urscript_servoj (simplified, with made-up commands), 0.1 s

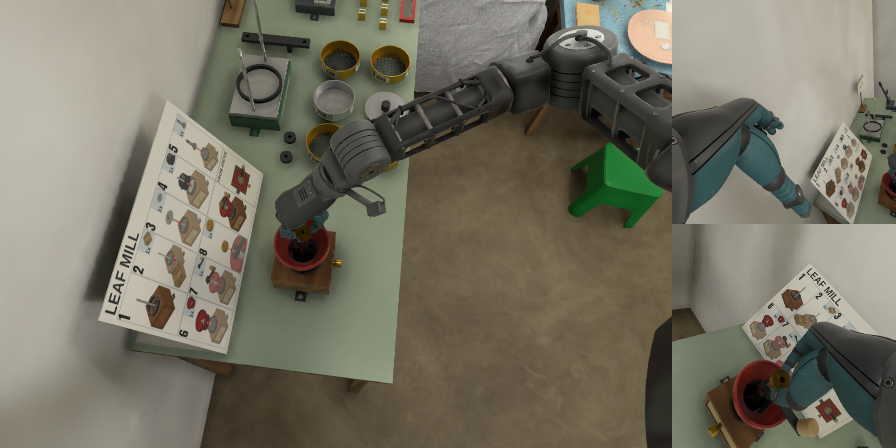R joints 26 63 -41 106 60 -48 7, 531 -306 205, 1 0 -100, 89 45 1, 12, tips 15 28 124, 15 65 125, 7 45 63, -10 43 55. L joints 91 13 -35 63 70 -87 7, 650 40 703, 3 -33 -94, -77 60 -23, 96, tips 15 12 123, 21 -106 124, 4 -106 125, -13 -107 122. Torso joints 606. Camera 439 7 1022, 4 -38 -92, -99 -12 1
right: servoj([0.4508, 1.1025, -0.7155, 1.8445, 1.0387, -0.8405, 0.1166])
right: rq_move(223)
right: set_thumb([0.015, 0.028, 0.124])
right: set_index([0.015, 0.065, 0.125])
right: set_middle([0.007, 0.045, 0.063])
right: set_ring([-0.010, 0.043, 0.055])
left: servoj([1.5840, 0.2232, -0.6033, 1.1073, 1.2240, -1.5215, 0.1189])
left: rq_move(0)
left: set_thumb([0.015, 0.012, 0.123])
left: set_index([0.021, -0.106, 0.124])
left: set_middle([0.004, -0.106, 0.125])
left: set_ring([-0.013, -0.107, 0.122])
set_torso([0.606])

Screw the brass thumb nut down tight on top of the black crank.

right: servoj([0.4602, 1.0877, -0.7174, 1.8330, 1.0312, -0.8485, 0.1159])
right: rq_move(255)
right: set_thumb([0.016, 0.045, 0.119])
right: set_index([0.017, 0.049, 0.120])
right: set_middle([0.007, 0.044, 0.063])
